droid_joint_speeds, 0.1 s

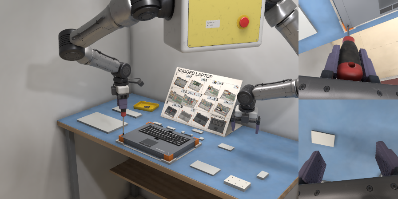R joints -31 34 -25 114 2 -69 77, 172 -281 120, 14 -11 -98, -62 -79 0, 94. L joints 55 40 -97 91 61 -62 -33, 453 222 198, 0 0 -100, -100 5 0, 31. Torso joints 654. Base. Camera -1161 608 829, 89 -29 -34, -31 -95 -1

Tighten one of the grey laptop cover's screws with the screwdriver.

[0.01, -0.01, 0.00, 0.00, 0.00, 0.00, 0.00, 0.00, 0.22, -0.03, -0.31, -0.03, 0.19, 0.16, -2.21, 0.76, 0.000, 0.000, 0.000, 0.00]
